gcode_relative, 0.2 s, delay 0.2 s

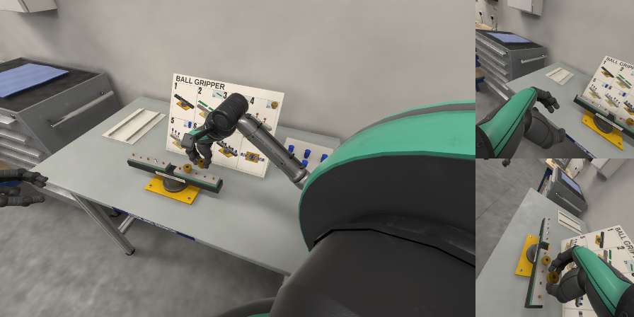R 443 -257 154, -2 0 -100, 99 15 -2, 19, tips 14 29 124, 24 63 126, 6 64 125, -10 43 56, -22 42 51. L 588 93 183, -15 -75 -64, -98 20 0, 40, tips 15 -19 124, 24 -75 125, 7 -74 125, -10 -40 66, -22 -39 59. Base. Head -42 43. Camera 73 -55 568, 53 -49 -70, -67 -74 2

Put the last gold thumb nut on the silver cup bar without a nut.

T1 G91 G1 X39.7 Y21.9 Z-1.2 A-0.3 B-0.2 C2.2 S4.9
T2 G91 G1 X0.0 Y0.0 Z0.0 A0.0 B0.0 C0.0 S40.4
